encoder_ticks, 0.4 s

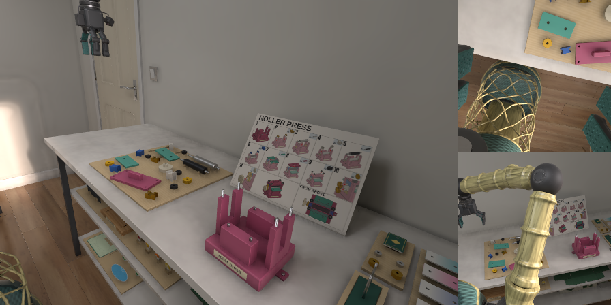R joints 152 24 48 109 -38 -72 55, 606 -40 433, 0 0 -100, 0 -100 0, 112. Torso joints 617. Base. Camera 286 -1079 442, 67 65 -35, 71 -70 7
3780,2319,2597,3289,1615,1227,2671,112,617,0,0,2048

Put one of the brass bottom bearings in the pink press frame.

3780,2319,2597,3289,1615,1227,2670,112,617,53,-6,1908
